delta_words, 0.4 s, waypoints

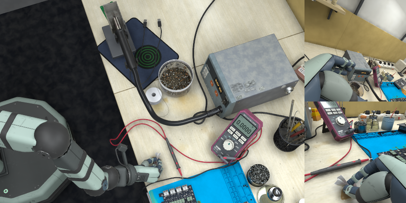R -19 1343 355, 30 70 64, 91 0 -42, 0, tips 13 32 104, 14 44 105, 6 36 59, -8 34 53. L -208 973 840, 25 23 -94, -95 -14 -29, 81, tips 13 10 103, 18 -89 104, 3 -89 105, -11 -90 102. Camera 1355, -2 92 39, 100 3 0

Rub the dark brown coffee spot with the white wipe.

R left 5 away 12 open 1t500502499i500499499m500500501r500500501 L tipaway 0
